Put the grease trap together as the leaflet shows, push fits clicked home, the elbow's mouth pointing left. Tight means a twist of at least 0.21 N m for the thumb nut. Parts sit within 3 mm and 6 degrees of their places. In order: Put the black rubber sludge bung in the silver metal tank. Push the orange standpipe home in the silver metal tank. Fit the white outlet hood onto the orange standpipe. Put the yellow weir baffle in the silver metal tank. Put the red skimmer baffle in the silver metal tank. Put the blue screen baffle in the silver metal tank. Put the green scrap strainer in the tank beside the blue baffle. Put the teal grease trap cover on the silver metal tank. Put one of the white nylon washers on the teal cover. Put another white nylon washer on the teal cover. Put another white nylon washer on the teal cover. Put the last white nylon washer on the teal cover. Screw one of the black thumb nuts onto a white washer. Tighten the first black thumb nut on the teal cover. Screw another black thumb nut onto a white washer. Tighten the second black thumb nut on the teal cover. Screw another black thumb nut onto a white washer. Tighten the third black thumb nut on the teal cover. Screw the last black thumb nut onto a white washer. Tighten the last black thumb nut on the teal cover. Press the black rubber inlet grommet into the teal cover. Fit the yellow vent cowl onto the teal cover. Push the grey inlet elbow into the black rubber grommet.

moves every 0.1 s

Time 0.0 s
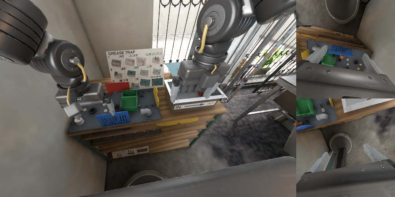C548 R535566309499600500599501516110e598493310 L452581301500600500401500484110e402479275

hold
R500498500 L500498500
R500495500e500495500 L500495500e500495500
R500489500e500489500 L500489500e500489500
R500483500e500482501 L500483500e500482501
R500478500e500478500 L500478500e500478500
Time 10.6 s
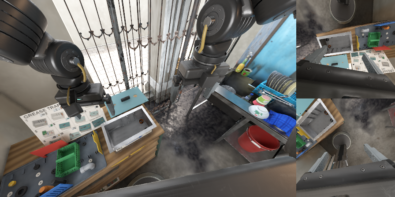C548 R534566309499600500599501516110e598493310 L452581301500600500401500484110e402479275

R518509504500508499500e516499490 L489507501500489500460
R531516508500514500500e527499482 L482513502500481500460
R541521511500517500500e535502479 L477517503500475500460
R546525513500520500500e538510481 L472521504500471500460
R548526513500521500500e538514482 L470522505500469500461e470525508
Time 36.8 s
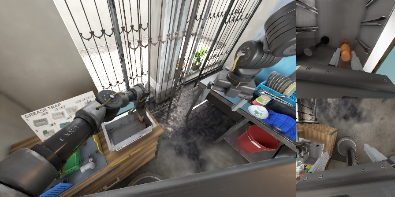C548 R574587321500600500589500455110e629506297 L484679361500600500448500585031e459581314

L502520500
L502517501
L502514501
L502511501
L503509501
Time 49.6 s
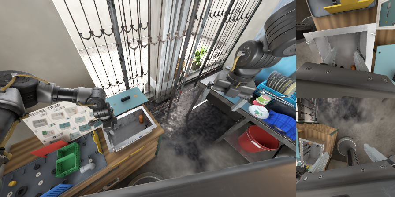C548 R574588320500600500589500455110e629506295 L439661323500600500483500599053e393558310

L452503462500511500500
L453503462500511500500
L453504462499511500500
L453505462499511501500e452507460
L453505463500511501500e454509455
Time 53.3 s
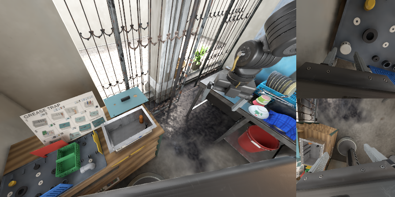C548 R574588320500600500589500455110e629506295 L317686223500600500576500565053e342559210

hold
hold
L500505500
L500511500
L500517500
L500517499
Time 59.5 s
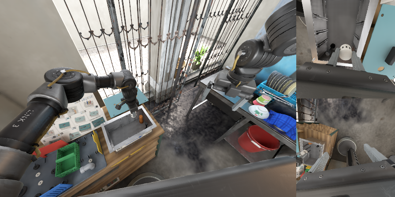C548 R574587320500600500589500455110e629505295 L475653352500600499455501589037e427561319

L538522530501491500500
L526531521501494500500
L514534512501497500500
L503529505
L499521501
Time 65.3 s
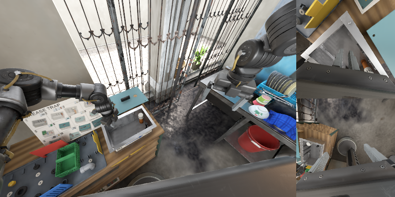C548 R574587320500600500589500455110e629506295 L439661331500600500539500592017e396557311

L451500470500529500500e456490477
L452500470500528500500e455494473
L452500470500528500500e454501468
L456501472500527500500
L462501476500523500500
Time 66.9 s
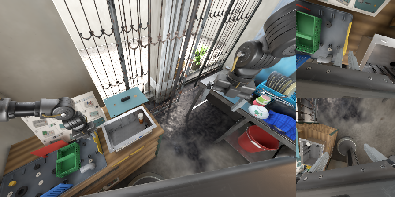C548 R574588320500600500589500455110e629506295 L409666313500600500585500553017e366560290

L499521501
L500521500
L500518500
L500512500
L500506500
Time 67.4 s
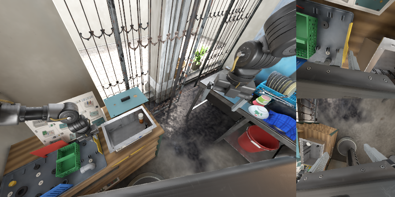C548 R574588320500600500589500455110e629506295 L409675313500600500585500552017e368567290

hold
L500500500
L500500500500500500483
hold
hold
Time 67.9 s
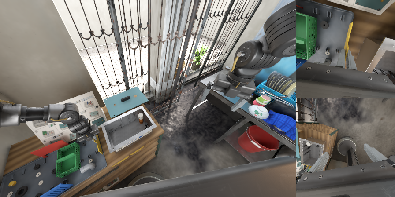C548 R574588320500600500589500455110e629506295 L409676313500600500585500552003e368567290

hold
hold
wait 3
L500490500
L500480500
L500464500
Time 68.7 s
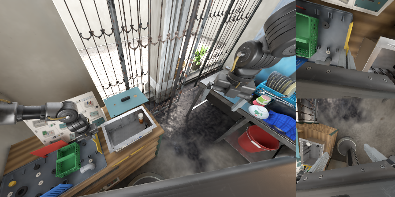C548 R574588320500600500589500455110e629506295 L409671313500600500585500552003e367565290

L501454500e494467498
L506445502e497461501
L511444504e502461503
L520445507e510463509
L528450511e518465515
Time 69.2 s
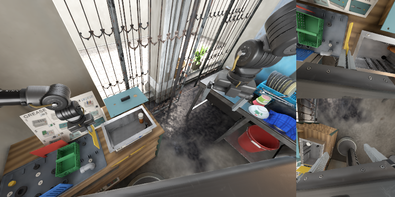C548 R574587320500600500589500455110e629506295 L414645315500600501585500552003e366548290

L537457515e529469523
L544466517e533477526
L549473520e541481529
L552480521e544486529
L554486522e549490529
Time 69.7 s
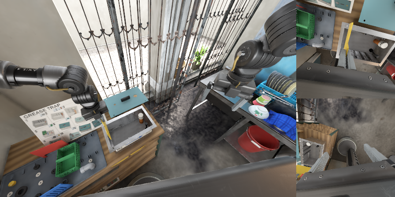C548 R574588320500600500589500455110e629506295 L436631324500600500585500552003e383536302

L555491521e551496527
L556497522e552499525
L555501522e552503522
L552505521e550505518
L548509519
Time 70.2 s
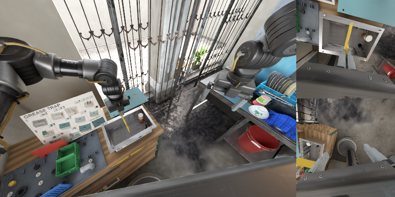C548 R574588320500600500589500455110e629505295 L462631335500600500585501552003e408536314

L535517514
L521524508
L508524503
L501518501
L499510500
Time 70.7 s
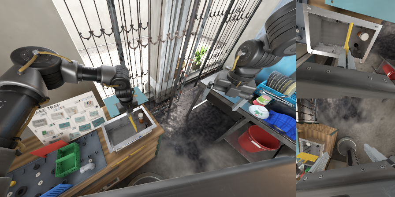C548 R574587320500600500589500455110e629506295 L470640338500600500585500552003e419543318

hold
hold
hold
hold
hold
L499499500
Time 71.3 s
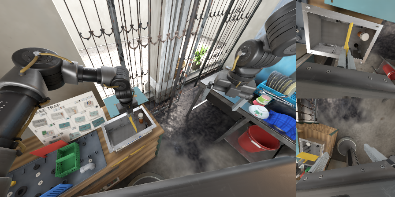C548 R574587320500600500589500455110e629506295 L470640338500600500585500552003e419544318

L499499500
hold
hold
L500504500500501500500
L499509500
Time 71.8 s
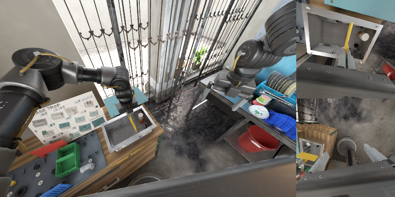C548 R574587320500600500589500455110e629506295 L470641338500600500586500552003e419544318

L499514500
L500515500
L500515499
L500513499
L500508500
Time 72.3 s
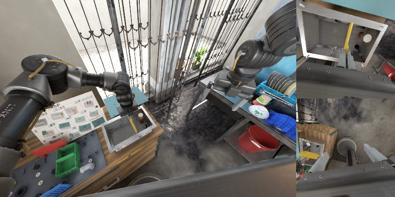C548 R574587320500600500589500455110e629506295 L470648338500600500586500552003e419549318

hold
hold
hold
L500508500
L500518500
L500530499
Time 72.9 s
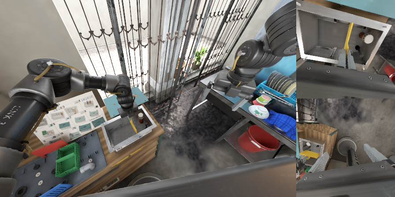C548 R574587320500600500589500455110e629506295 L470653338500600500586500552003e420552319

L500536500
L500540500e507526499
L500538500
L499532499
L500527499
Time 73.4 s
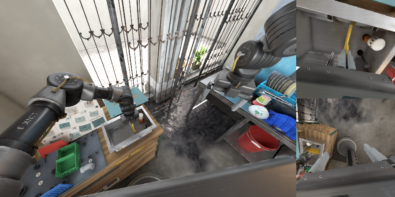C548 R574588320500600500589500455110e629506295 L470670338500600500586500552003e423565318

L500518500
L500512500
L499506500
hold
hold
hold
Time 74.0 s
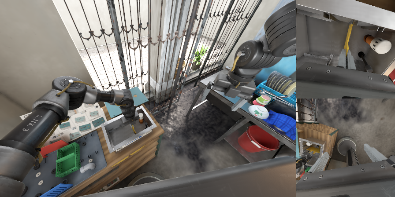C548 R574588320500600500589500455110e629506295 L470675338500600500586500551003e424569318

L500500500500500500513
hold
hold
L500499500
hold
hold
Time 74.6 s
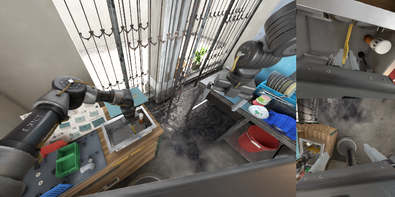C548 R574588320500600500589500455110e629506295 L470675338500600500586500551016e425569318

hold
hold
L499491500
L499481500
L496465499500499500500
L491458496500497500500
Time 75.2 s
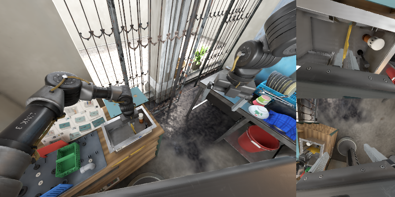C548 R574588320500600500589500455110e629506295 L469666338500600500585500552016e422565318

L475463492500492500500e468471497
L459477487500486500500e456480492
L446491484499482500500
L442499484499481500500
L442504483499481500500
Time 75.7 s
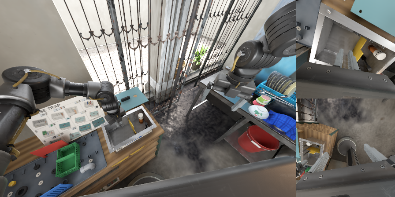C548 R574588320500600500589500455110e630506295 L448658331500600500570500571016e402557314

L443504483500481500500
L444503483500481500500
L443503483500481500500e450498470
L444504483500482500500e456498470
L443503484500482500500
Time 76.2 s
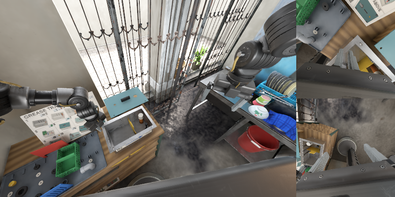C548 R574588320500600500589500455110e629506295 L420660323500600500544500590016e377557300

L444503483499482500500
L443503484500481500500
L443504483500481500500
L443504483500481500500e467499460
L443503483500481500500e471496461
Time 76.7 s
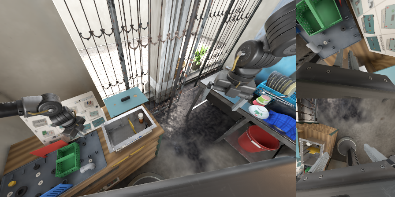C548 R574588320500600500589500455110e629506295 L393661315500600500514500599016e359557281

L443503483500481500500
L444503483500481500500
L443504482499481501500
L443503483500481501500
L443503484500481500500
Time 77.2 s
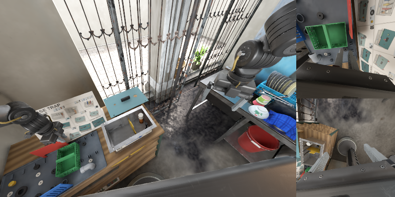C548 R574588320500600500589500455110e629506295 L366663306500600500483500598016e348557263

L445503484500482500500
L448503485500483500500
L456502487500486501500e494500483
L463502489500488501500e496499488
L473501492500491501500e498498491
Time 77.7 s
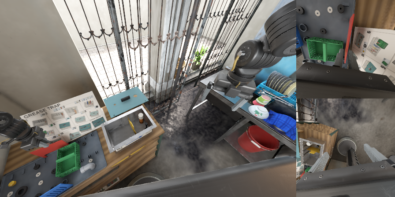C548 R574588320500600500589500455110e630506295 L344664300500600500459500591016e344557251

L482501494500493500500
L491500497
hold
hold
hold
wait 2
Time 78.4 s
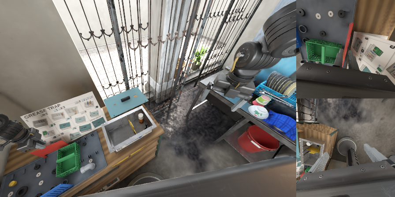C548 R574588320500600500589500455110e629506295 L341665299500600500455500589016e344558250

hold
L501501500
hold
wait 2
L500506501
L499514501500499500500
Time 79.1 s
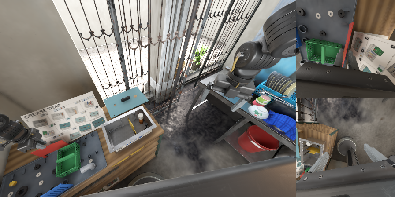C548 R574588320500600500589500455110e629506295 L341666299500600500455500589016e344559250

L499521501500498500500
L499522501
L499520501500499500500
L499515501500499500500
L500508500
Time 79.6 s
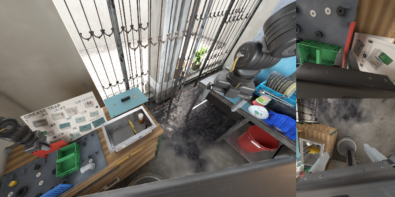C548 R574588320500600500589500455110e629506295 L341675299500600500453501588016e346564254

hold
hold
L500500500500500500484
hold
L500500500
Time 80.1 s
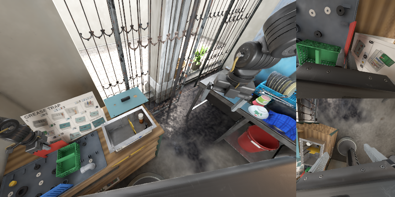C548 R574588320500600500589500455110e629506295 L341676299500600500453500588004e346564255

hold
hold
hold
L500490500
L500479500
L503463502501501500500
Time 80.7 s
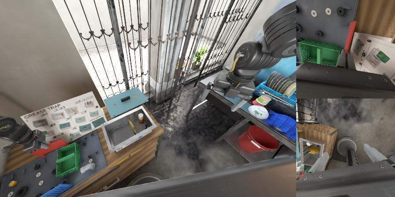C548 R574588320500600500589500455110e630506295 L341671299500600500453500588003e345562253

L509453502500502500500
L518447505500505500500e495474489
L528450508499508500500
L539457512499512500500
L547466515499515500500
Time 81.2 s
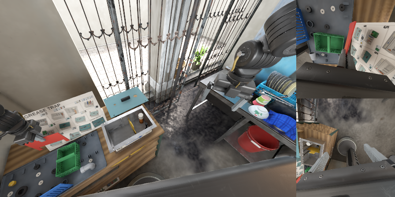C548 R574588320500600500589500455110e629506295 L352648303500600500464500593003e343552249

L552475517500517500500
L556481518500517500500
L557485517499517500500e514489536
L558486518499518499500e516487538
L557487518500518499500e520488540
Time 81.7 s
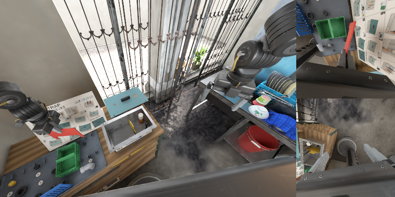C548 R574588320500600500589500455110e629506295 L379639312500600500492500600003e349546263

L558488518500518500500e522490541
L558489518500517500500e528491544
L558490517500518500500e530492543
L558490518500518499500e533491542
L557491518500518499500
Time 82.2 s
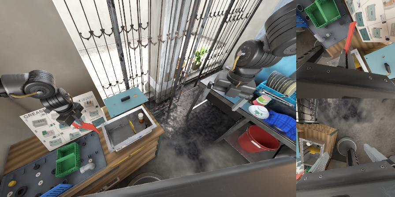C548 R574588320500600500589500455110e629506295 L406634321500600500521500598003e361542284

L558493518500518500500
L558493518500518500500
L559494518500517500500
L559495518500517499500e549493534
L559496518500518500500e551494532
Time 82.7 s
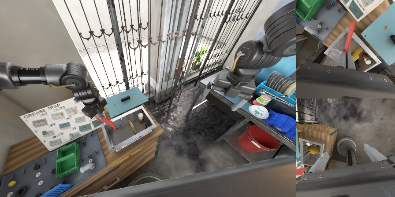C548 R574588320500600500589500455110e629506295 L434632330500600500549500587003e382539302

L558496518500518500500e551496528
L558498518500518500500e552499525
L558499518501518499500e553499521
L558499518501518499500
L557500518500518500500
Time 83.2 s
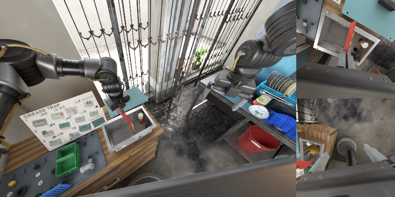C548 R574587320500600500589500455110e629505295 L462630339500600500573500569003e408538314

L556501517500517500500
L552504516501516500500
L540513512501512499500
L525522508501508500500
L510524503
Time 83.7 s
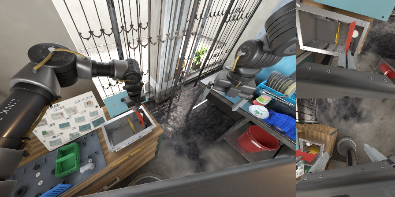C548 R574587320500600500589500455110e629505295 L481636345500600500586500552003e430542319

L501518501
L498510500
hold
hold
hold
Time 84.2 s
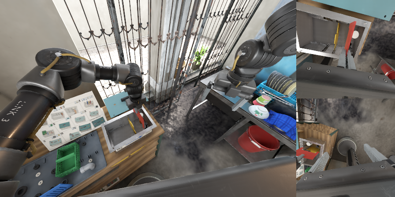C548 R574587320500600500589500455110e629506295 L482640345500600500586500552003e432545319

L501504500
L500509500
L500514499
L499515499
L500515500
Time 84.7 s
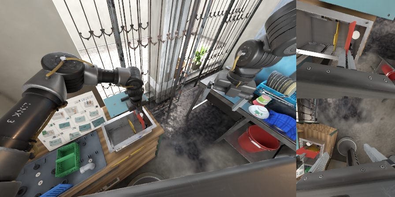C548 R574587320500600500589500455110e629506295 L482645345500600500586500552003e433548319

L500513500
L500508500
L500503500
hold
hold
L500508499e502503501
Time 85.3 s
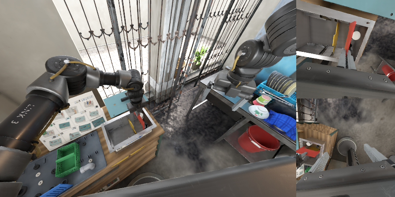C548 R574587320500600500589500455110e629506295 L482648345500600500586500552003e434551320

L500518500e504511500
L500530500e505520499
L500536500e506526499
L499539499e506527498
L500538500
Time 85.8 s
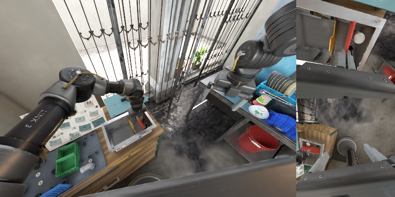C548 R574588320500600500589500455110e629506295 L482664345500600500586500552003e436560319

L500533500
L500526500
L500518499
L500512499
L500506500
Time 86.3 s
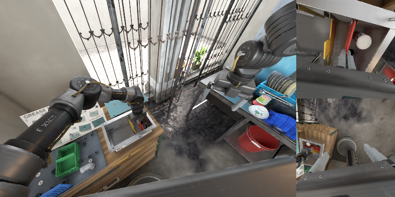C548 R574588320500600500589500455110e629506295 L482674345500600500586500552003e439569318

hold
L500501500500500500500
hold
hold
L500500499500499500513
hold
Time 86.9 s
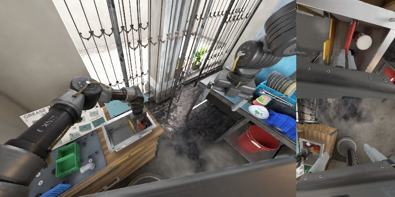C548 R574588320500600500589500455110e629506295 L482674345500600500585500552012e439570318

L499499500
hold
hold
hold
L500493500
L500485500
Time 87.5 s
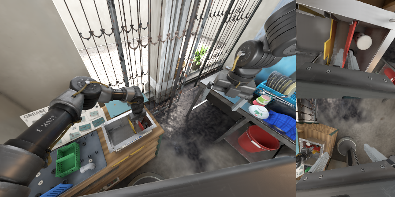C548 R574588320500600500589500455110e629506295 L482674345500600500585500552016e439569318

L500475500
L499470499
L496470500
L493474500
L492482500
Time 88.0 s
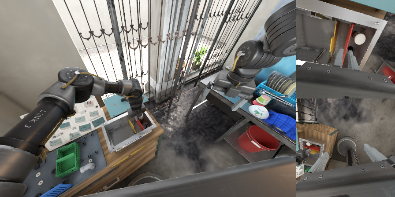C548 R574588320500600500589500455110e629506295 L480661345500600500585500553016e434560319

L492489500
L495495500
hold
hold
L500500500
hold
